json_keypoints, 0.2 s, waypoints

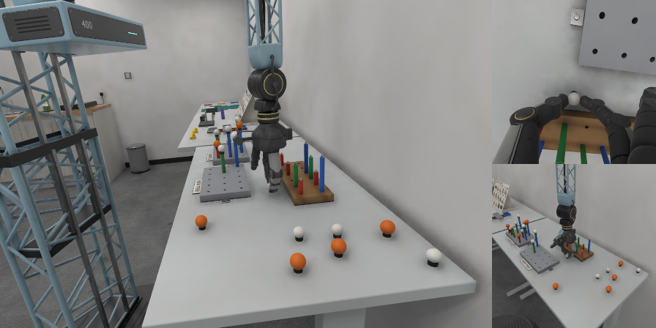R 576 49 43, 0 0 -100, -31 95 0, 18, tips 0 -22 176, 30 121 160, 0 20 178, -30 124 157. Camera 635 -721 364, -16 93 -32, 99 14 -8
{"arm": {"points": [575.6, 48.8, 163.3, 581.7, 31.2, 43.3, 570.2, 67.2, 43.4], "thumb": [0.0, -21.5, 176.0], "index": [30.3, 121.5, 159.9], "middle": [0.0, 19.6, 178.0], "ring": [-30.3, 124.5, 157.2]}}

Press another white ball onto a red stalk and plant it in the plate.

{"arm": {"points": [589.5, 76.4, 187.2, 592.5, 67.1, 67.1, 586.9, 86.3, 67.2], "thumb": [0.0, 16.5, 154.0], "index": [30.3, 115.5, 164.9], "middle": [0.0, -34.4, 140.0], "ring": [-30.3, 115.5, 165.2]}}
